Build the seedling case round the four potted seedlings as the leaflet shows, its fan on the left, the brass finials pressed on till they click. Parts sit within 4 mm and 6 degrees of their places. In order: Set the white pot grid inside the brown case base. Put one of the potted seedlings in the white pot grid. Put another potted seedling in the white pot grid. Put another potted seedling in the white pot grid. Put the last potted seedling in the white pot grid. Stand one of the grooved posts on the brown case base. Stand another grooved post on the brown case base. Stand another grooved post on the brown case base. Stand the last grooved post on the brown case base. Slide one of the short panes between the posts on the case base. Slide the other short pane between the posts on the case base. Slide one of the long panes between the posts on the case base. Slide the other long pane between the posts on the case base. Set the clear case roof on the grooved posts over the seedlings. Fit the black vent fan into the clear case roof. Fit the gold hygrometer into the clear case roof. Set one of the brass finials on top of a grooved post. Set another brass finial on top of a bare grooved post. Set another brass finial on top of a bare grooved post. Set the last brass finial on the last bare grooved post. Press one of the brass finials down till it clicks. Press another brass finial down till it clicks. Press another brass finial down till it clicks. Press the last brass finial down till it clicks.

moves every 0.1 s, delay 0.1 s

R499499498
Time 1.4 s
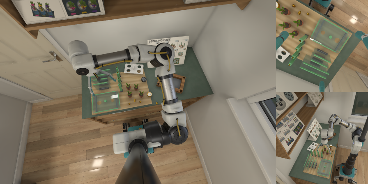C569 R437668328500600500401500483175t500404700i583548700m417548700e527608334

R499497499t500506500i495497500m505497500
R499493498t500512500i490494500m510494500
R499492499t500512500i490494500m510494500
Rt500511500i491495500m509495500
Rt500511500i490495500m510495500
Rt500511500i491495500m509495500
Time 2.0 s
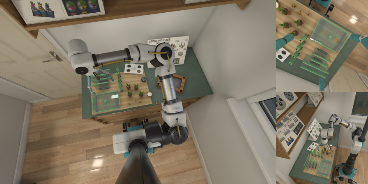C569 R437667328500600500401500483151t500418700i571541700m429541700e527608333

R499499498t500511500i491495500m509495500
Rt500511500i491494500m509494500
R499499498t500511500i491494500m509494500
Rt500511500i490494500m510494500
R498499498t500511500i490495500m510495500
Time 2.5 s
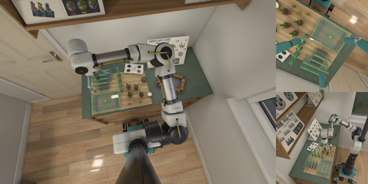C569 R437666328500600500401500483116t500437700i556532700m444532700e527608333

R498498497t500511500i490495500m510495500
Rt500512500i490494500m510494500
Rt500512500i490494500m510494500
Rt500512500i490494500m510494500
Rt500512500i490494500m510494500
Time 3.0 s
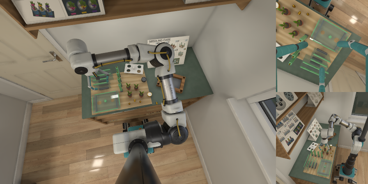C569 R436666328500600500401500483079t500456700i540523700m460523700e527607333

Rt500512500i489494500m511494500
Rt500512500i489494500m511494500
Rt500506500i490494500m510494500 B500498500
Rt500504500i495497500m505497500 B500488503
Rt500503499i497498499m503498499 B500473506
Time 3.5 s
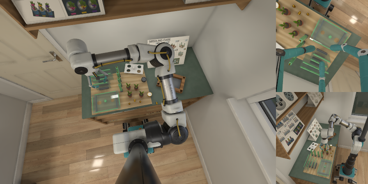C569 R436666328500600500401500483041t500474700i524514700m476514700e527607333

Rt500501500i499499500m501499500 B501463507
B501464507
B500476504
hold
Rt500501500
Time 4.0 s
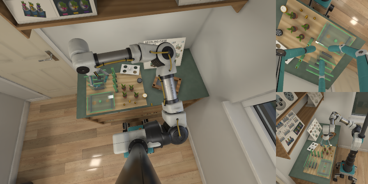C570 R437666328499600500401499483036t500475700i521512700m479512700e526607333

hold
hold
hold
hold
hold
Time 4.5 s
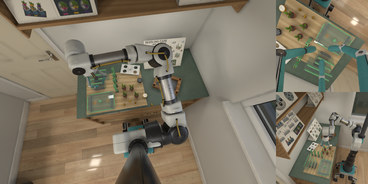C569 R436667327501600500401501483035t500476700i521512700m479512700e527607333

hold
hold
hold
hold
B500500500
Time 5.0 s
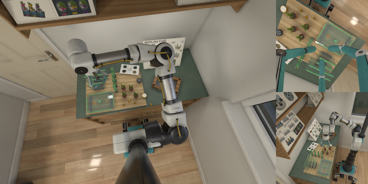C569 R436666328500600500401500483035t500476700i521512700m479512700e526607333

R499505499e497523509
R500513499e494546516
R500523499e490564520
R499529500e489568518
R498529499e489564514
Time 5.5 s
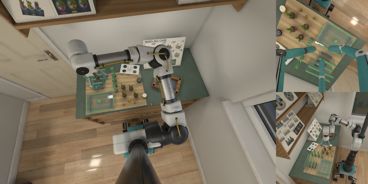C569 R437667327500600500401500483035t500476700i521512700m479512700e524620337

R499525498e489557510
R499517498e489547507
Re490531504
R499502498
hold
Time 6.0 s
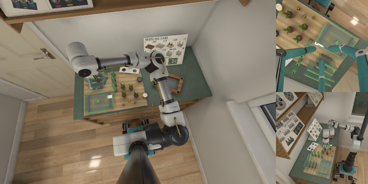C570 R437666324500600500401500483035t500476700i521512700m479512700e522627337

hold
hold
hold
R503506508e509498502
R507513518e517494503
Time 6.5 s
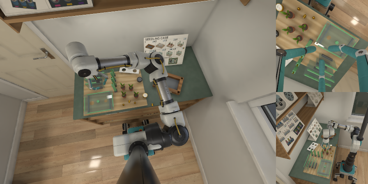C569 R437666324500600500401500483035t500476700i521512700m479512700e522628337

R514522532500501500500e530488504
R518529542499502500500e536485503
R522533550499504500500e537494505
R523535553499505500500
R523536555499505501500
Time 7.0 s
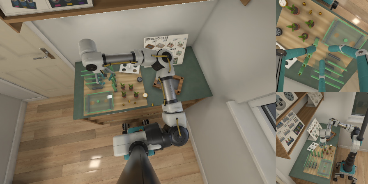C569 R443676338500600499401500485035t500476700i521512700m479512700e531624339

R523537555499505500500
R523537555499505500500
R524537554499505500500
R524537554500505500500
R524537555500506500500e513523505
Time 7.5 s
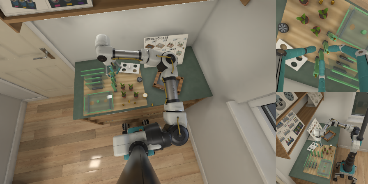C570 R454693363499600496400499493035t500476700i521512700m479512700e542635342

R523538554500505500500e509520504
R523537554499505499500
R524537554499505499500
R524536555499506499500
R524537554500506500500
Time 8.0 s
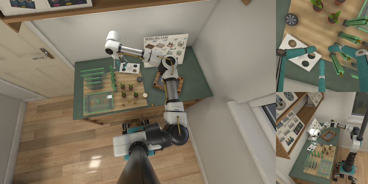C570 R463707385500600494400500501035t500476700i521512700m479512700e543643343

R524537554500505500500
R523536552500505500500
R521534550500505500500e473516498
R518528541500504499500
R514524532
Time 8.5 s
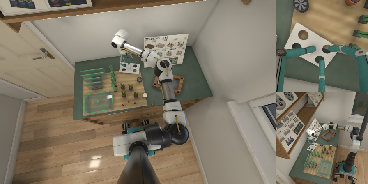C570 R471721404499600492400500507035t500476700i521512700m479512700e538650343

R511527523501502499500
R508534516
R505537509
R502534503
R500523499
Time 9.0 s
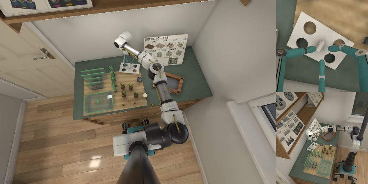C570 R475736413500600492400500510035t500476700i521512700m479512700e528658342

R500512498
hold
hold
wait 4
R500498497
hold
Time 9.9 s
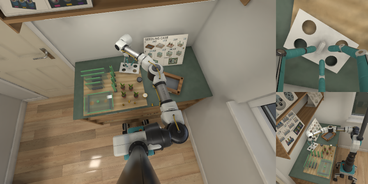C570 R476739413500600493400501510035t500476700i521512700m479512700e528660342

hold
R500498497
hold
hold
hold
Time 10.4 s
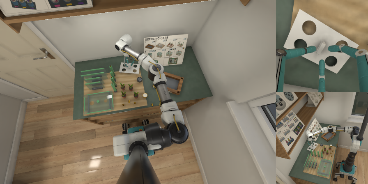C570 R476739413500600493400501510035t500476700i521512700m479512700e529660342

R500508496500500501500
R501518495
R501524495
R501522496500500501500
R500515497
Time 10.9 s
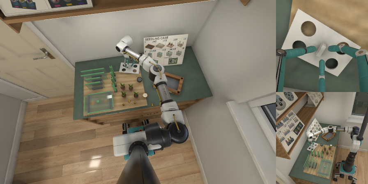C570 R476743412499600493400500510035t500476700i521512700m479512700e530663342

hold
hold
hold
hold
Rt500506501i493496500m507496500
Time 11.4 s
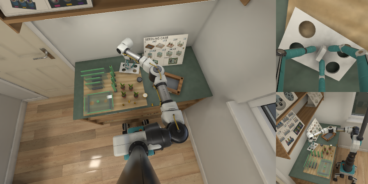C570 R476747412498600493400499510035t500476700i521512700m479512700e530665342

Rt500514496i487493496m513493496
Rt500514496i487493496m513493496
Rt500514495i488493495m512493495
Rt500514495i489492495m511492495
Ri491491495m509491495
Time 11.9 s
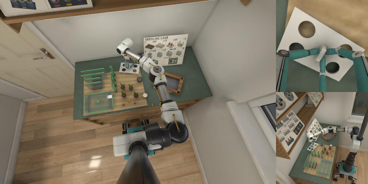C570 R476747412498600493400499510010t500487698i508508697m492508697e530665342

Ri494491496m506491496
Ri496491498m504491498
Ri498491498m503491498
Rm502491498
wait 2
R499488498
R499477498
R500459498501501500500
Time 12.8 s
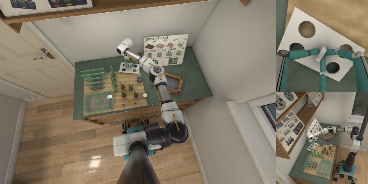C570 R476747412498600493400499510010t500487697i507507696m493507696e530665342

R502448496
R508448492
R514457485500502499500
R521472481e541487503
R526485477500502499500e548493501
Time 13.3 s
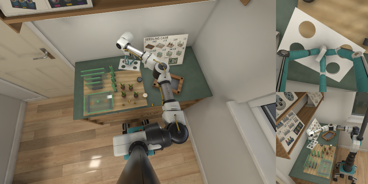C570 R478730411498600494401499511010t500487697i507507696m493507696e538657343

R536492471500503500500e562497498
R546496464500504499500e570502494
R555497460500505499500e576501489
R560497458500505499500
R563497459500505499500
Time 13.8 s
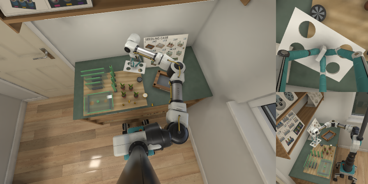C570 R495726398499600495401500516010t500487697i507507696m493507696e570655341

R564497461500505499500
R565497464500505499500
R566497466500505499500e565499467
R567497469500505499500e563497463
R568497471501505499500
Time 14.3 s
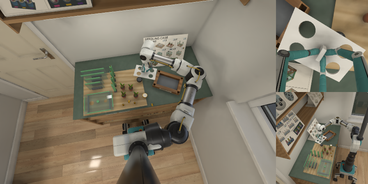C570 R519726385500600496403500522010t500487697i507507696m493507696e592656333

R569497473501505498500
R570497476501505498500
R570497479500505498500
R571497481500504499500
R570497484500504499500
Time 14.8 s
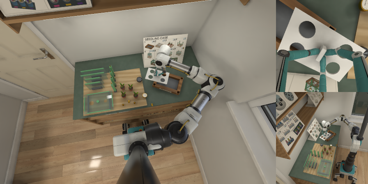C570 R549725375501600498405502530010t500487697i507507696m493507696e618655312

R566499486501504499500
R553509489
R537522492
R520531496500501499500e509505486
R509532498
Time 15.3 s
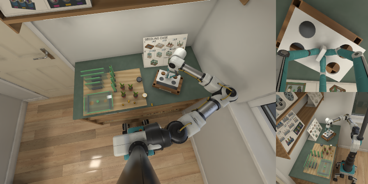C569 R572729371501600499406502534010t500487697i507507696m493507696e627656300

R502523499
hold
hold
hold
hold
